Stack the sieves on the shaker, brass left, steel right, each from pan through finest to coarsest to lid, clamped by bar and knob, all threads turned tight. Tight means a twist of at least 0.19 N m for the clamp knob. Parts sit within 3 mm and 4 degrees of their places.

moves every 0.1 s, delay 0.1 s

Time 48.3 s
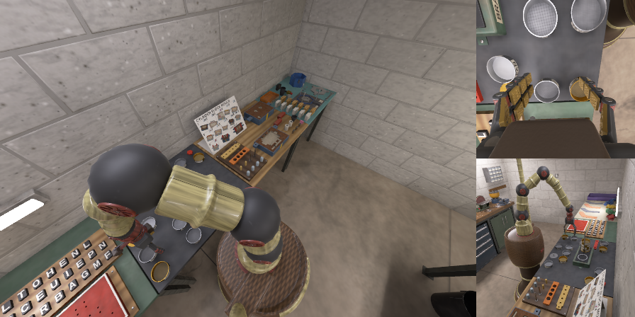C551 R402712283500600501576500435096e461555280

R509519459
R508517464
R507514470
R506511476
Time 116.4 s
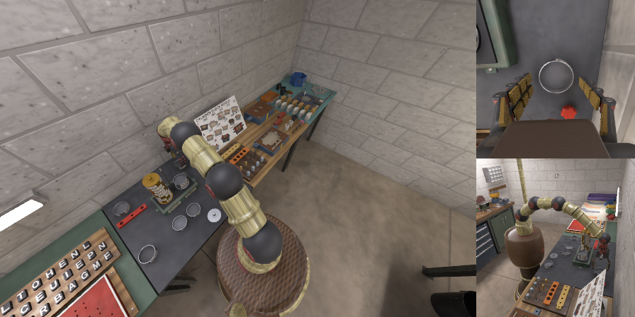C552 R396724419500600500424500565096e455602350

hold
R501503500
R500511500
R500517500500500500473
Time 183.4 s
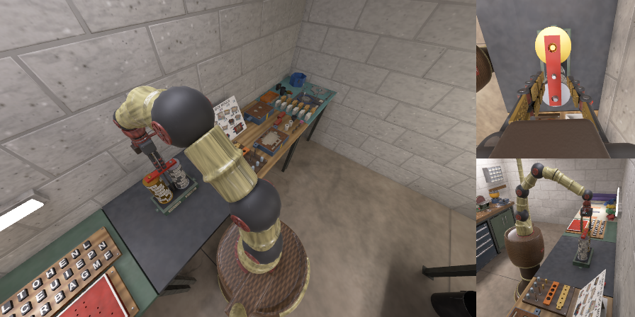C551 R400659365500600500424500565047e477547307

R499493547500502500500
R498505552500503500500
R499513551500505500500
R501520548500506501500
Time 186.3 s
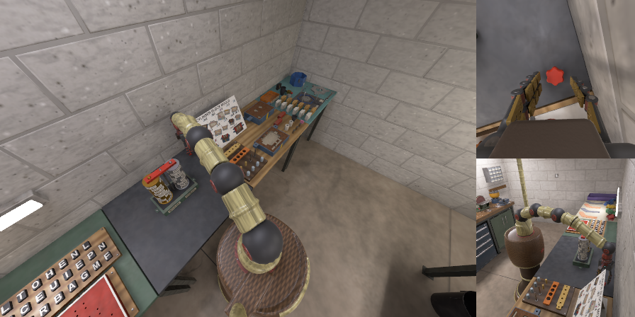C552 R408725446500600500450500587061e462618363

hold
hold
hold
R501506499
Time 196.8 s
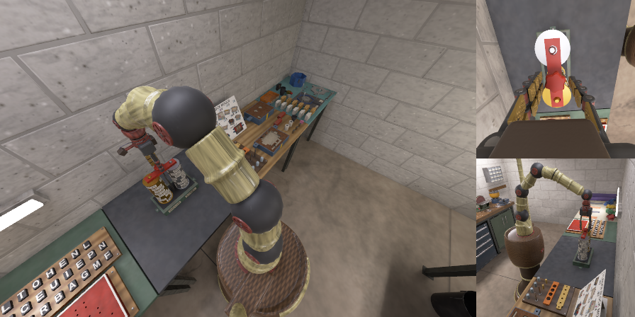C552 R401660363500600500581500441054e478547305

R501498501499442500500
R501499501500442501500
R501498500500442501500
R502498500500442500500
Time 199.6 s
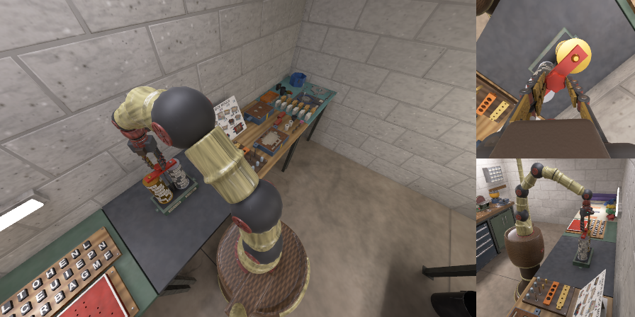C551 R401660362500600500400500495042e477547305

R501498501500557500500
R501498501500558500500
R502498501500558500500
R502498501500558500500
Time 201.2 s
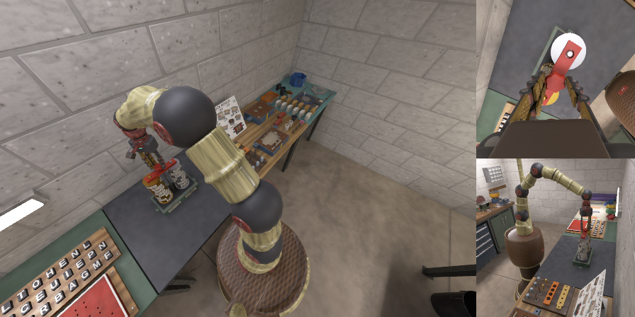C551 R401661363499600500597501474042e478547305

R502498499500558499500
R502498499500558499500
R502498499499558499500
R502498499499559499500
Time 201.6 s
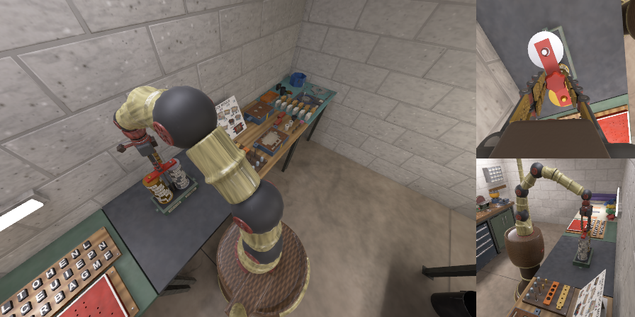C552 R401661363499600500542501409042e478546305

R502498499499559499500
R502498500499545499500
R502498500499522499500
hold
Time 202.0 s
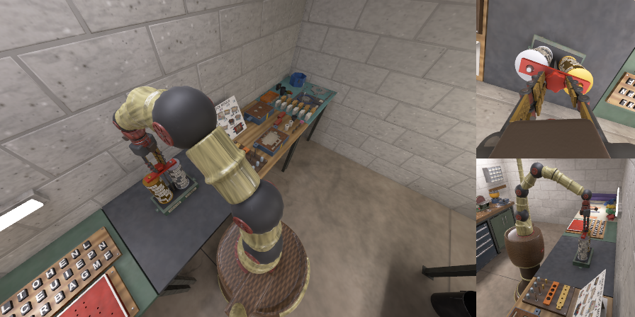C552 R401661362500600501464501407042e478546305

hold
R502498500499500500511
hold
hold
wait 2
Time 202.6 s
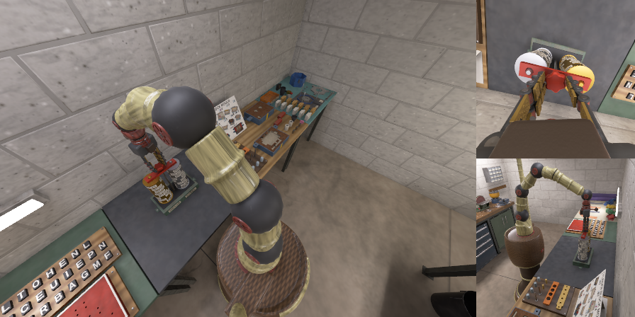C551 R401661362500600501459501409042e478547305

hold
hold
hold
R501498500500496500500
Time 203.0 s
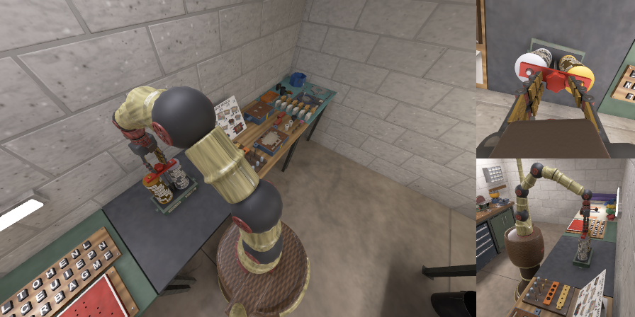C551 R401661362500600500459500409053e477547305

R502498500500476501500
R502498500500454501500
R503499500500444500500
R502499500500442500500
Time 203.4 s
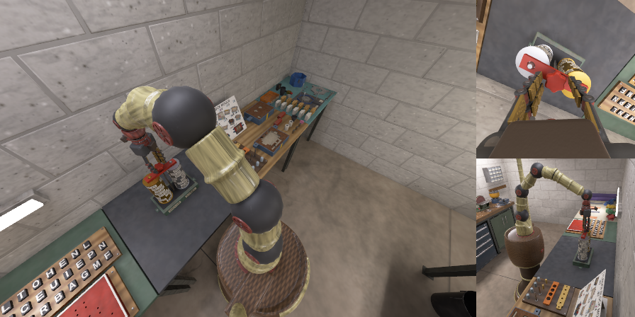C551 R401661362500600500494500400053e478547305

R501499501500442500500
R502498501500442501500
R502498501499442501500
R502498501500442500500
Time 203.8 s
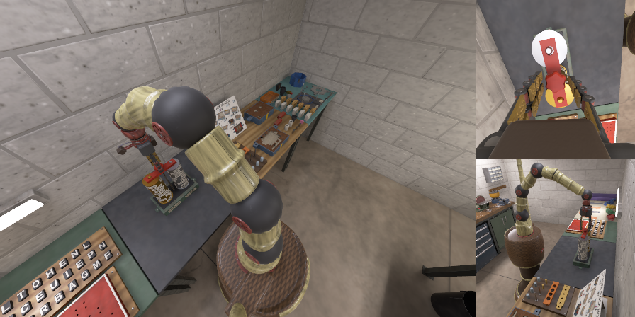C552 R401661363500600500572500431053e478547305

R501498501500442500500
R501498500500442500500
R501498500500442500500
R501499500500442500500
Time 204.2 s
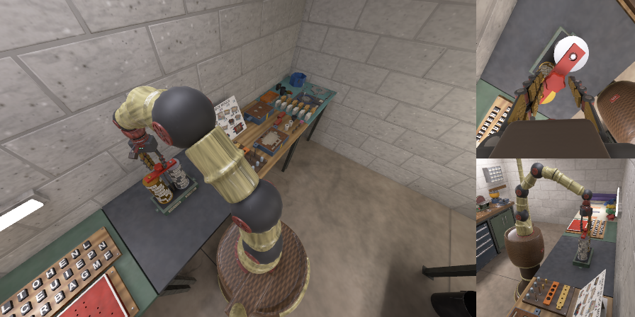C552 R401661363500600500599500511053e478547305

R501499500500442501500
R501498500500442501500
R502498500500442500500
R501498500500442500500
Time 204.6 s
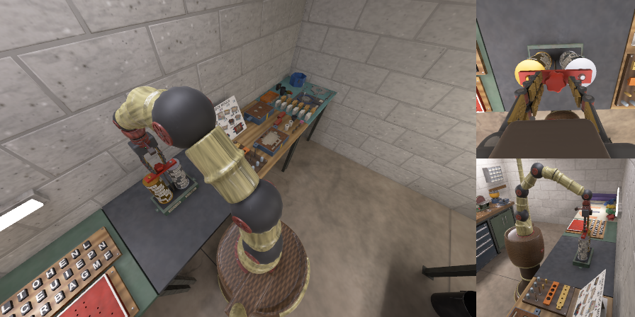C551 R401661363500600500555500583053e478547305

R501499500500442500500
R501498500500442500500
R502498499500442500500
R501498499500442501500
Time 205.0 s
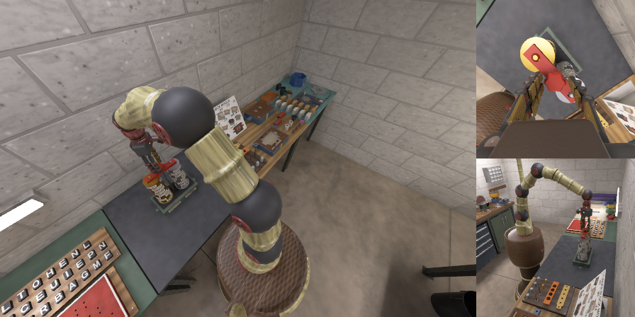C551 R401661363500600500472500596053e477547305

R502499499500442501500
R502499500500442500500
R502498500500442500500
R501498500500446500476
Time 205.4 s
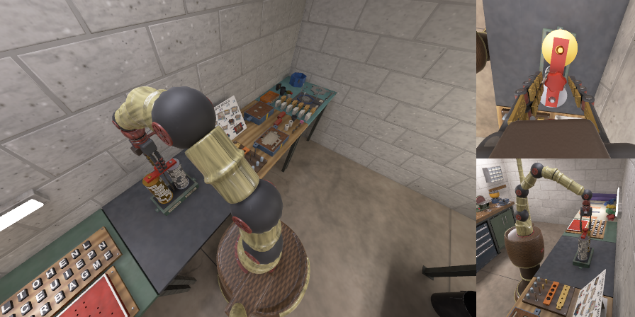C551 R401661363500600500408500540053e477547305

R502498499500467500500
R502498499500488500500
hold
hold
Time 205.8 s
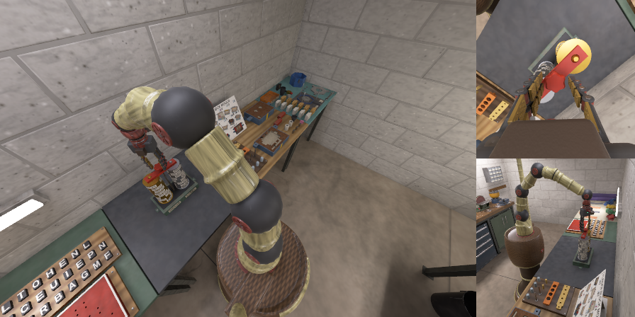C551 R401661362500600500401500489051e477547305

hold
hold
hold
R501499501500504500500
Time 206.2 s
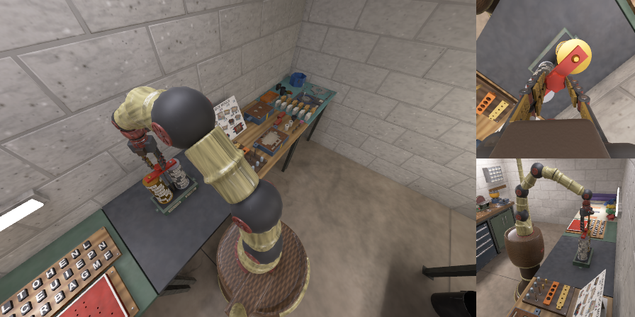C551 R401660362500600500401500489043e477547305

R501499501500524500500
R501499501500546500500
R501499501500557500500
R501499501500559500500
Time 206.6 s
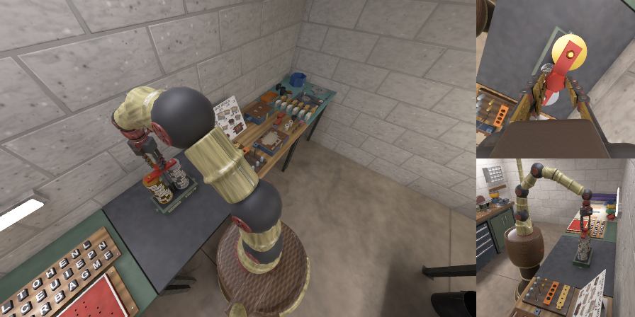C551 R400661363500600500403500524042e477547306

R502499502500558500500
R502499502500558500500
R502499501500558500500
R503499501500559500500
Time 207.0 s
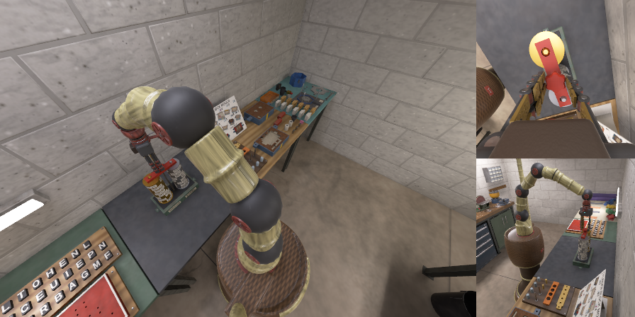C551 R400661363500600500456500590042e477547306

R503499501500559500500
R503499501500558499500
R503499501500558499500
R503499500500558500500
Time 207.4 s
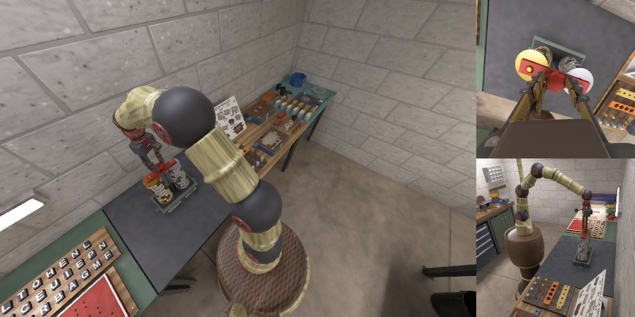C551 R401661363500600500531500595042e477547306

R503499500500558500500
R503499500500558499500
R503499500500558499500
R503499499500558499500
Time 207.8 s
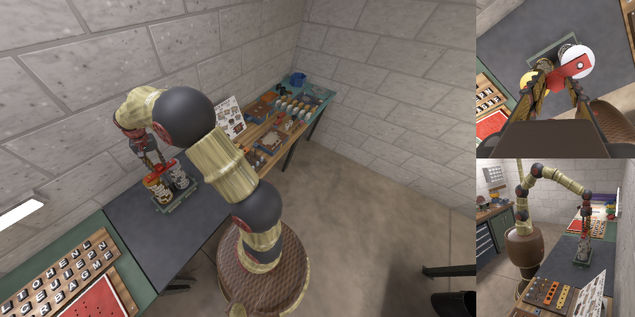C551 R401661363500600500596500528042e478547306

R503499499500558499500
R503499499500558499500
R502499499500558499500
R502499499500558499500
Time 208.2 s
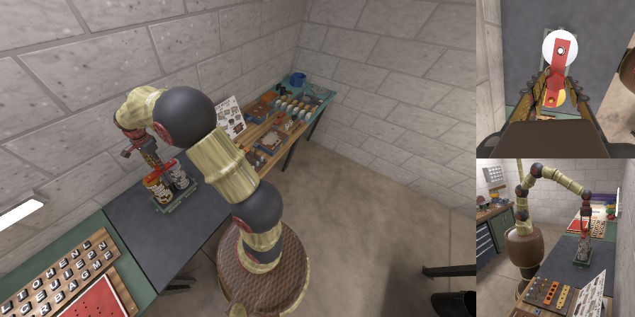C552 R401661363499600500583501444042e478547305

R502499499499558499500
R501499499499558499500
R501499499499558499500
R501499499499554500500
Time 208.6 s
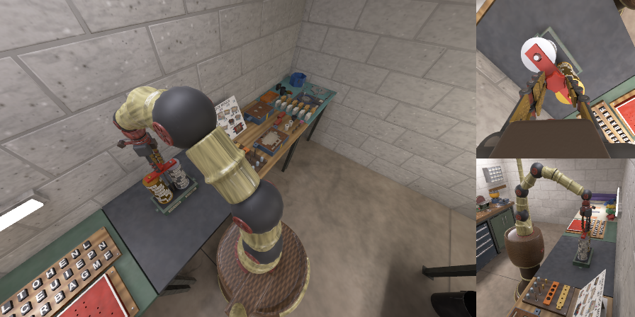C551 R401661363500600501511501401042e478547305

R501499499499534500500
R501499500499513500500
hold
hold
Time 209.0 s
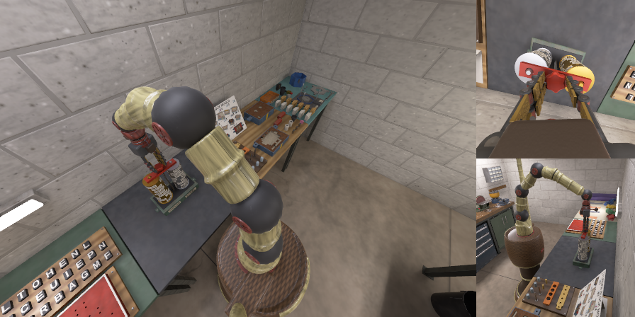C552 R401661362500600500460500409042e477547305

R501499500499499500511
hold
hold
hold
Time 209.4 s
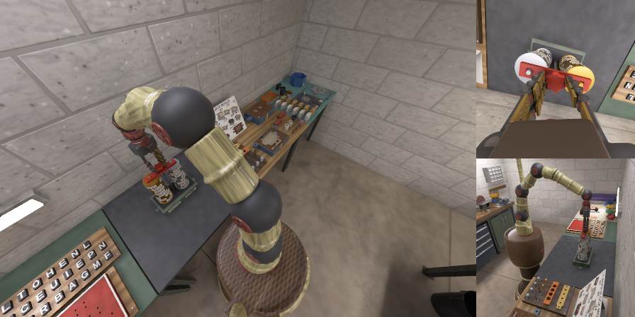C551 R401661362500600500460500408044e477547305

R502498500
hold
R503498500500496501500
R502498500500476501500
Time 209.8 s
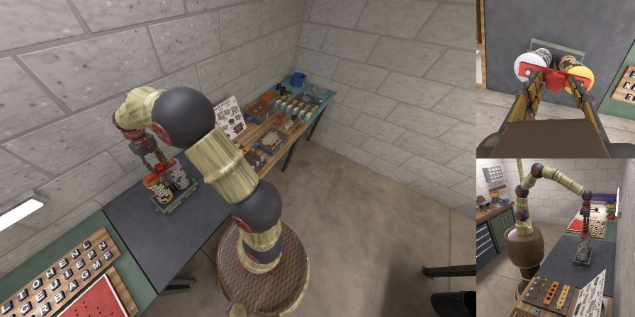C552 R401661362500600500461500408053e477547305

R502498500500455500500
R502498501500444500500
R502499501500442500500
R502499501500442501500
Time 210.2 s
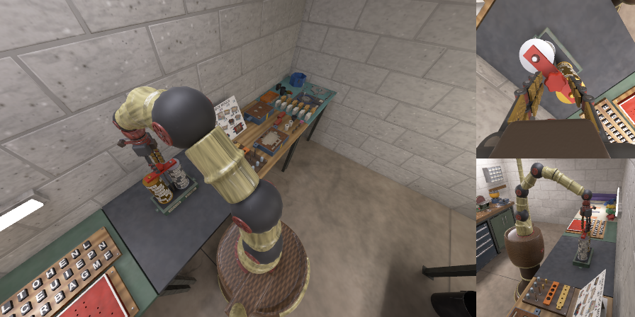C551 R401661363500600500526500404053e478547305

R502498500500442501500
R502498500500442500500
R501498501500442500500
R501499501500442500500
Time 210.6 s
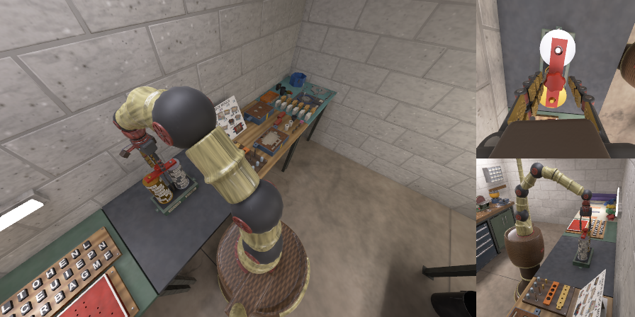C551 R401661363500600500591500458053e478547305

R501499501500442500500
R501498500499442500500
R501498500499442500500
R501498500500442501500
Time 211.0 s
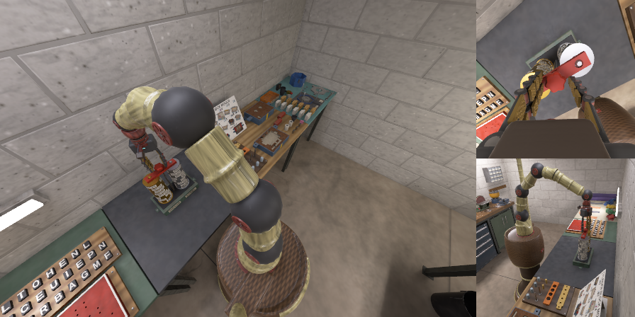C551 R401661363500600500590500543053e477547306

R501498500500442501500
R502498500500442500500
R501499500500442500500
R501499500500442501500
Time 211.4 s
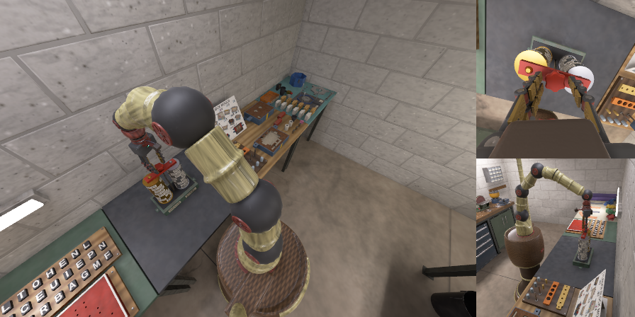C551 R401661363500600500525500597053e477547306

R501498500500442501500
R502498499500442500500
R502498499500442500500
R501499499500442501500
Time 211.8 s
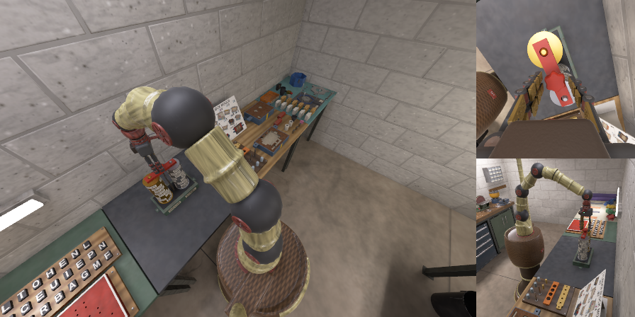C551 R401661363500600500442500581053e477547306

R501498500500443501500
R502498500500443500500
R502498500500446500476
R502499499500466500500
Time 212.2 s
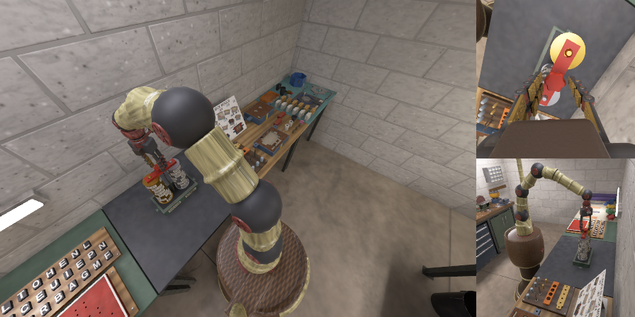C551 R401661363500600500400500509053e477547305

R502499499500488500500
R502498500
hold
hold
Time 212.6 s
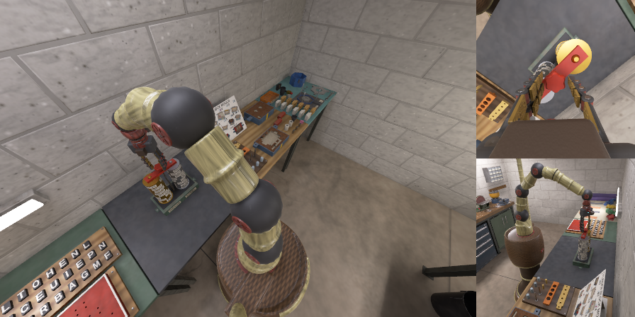C551 R401661362500600500401500489048e477547305

hold
hold
hold
hold
